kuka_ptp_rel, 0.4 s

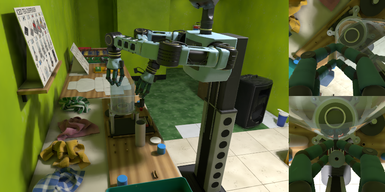R joints 95 22 -104 123 -118 84 15, 403 -18 1009, 43 -1 -90, -1 -100 1, 4, tips 19 -13 128, 19 7 126, -19 23 131, -19 -24 131. L joints 97 12 -89 67 -85 95 -76, 540 32 1098, 0 1 -100, -66 -75 -1, 0, tips 19 3 131, 19 -6 131, -19 -6 130, -19 4 130. Torso joints 774. Base. Camera 640 1082 1484, -21 -89 -40, -97 23 2

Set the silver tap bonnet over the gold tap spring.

R: PTP_REL {A1 -0.11, A2 -0.33, A3 -1.33, A4 -0.28, A5 -0.82, A6 -0.98, A7 0.61}
R: GRIP(0.0)
R: SET_thumb({thumb_x 0.0, thumb_y 12.0, thumb_z -5.0})
R: SET_index({index_x 0.0, index_y -18.2, index_z -8.3})
R: SET_middle({middle_x 0.0, middle_y -17.9, middle_z -8.9})
R: SET_ring({ring_x 0.0, ring_y 18.0, ring_z -8.0})
L: PTP_REL {A1 0.18, A2 -0.04, A3 0.10, A4 -0.10, A5 0.10, A6 0.19, A7 -0.04}
SET_torso({t1 -2.0})
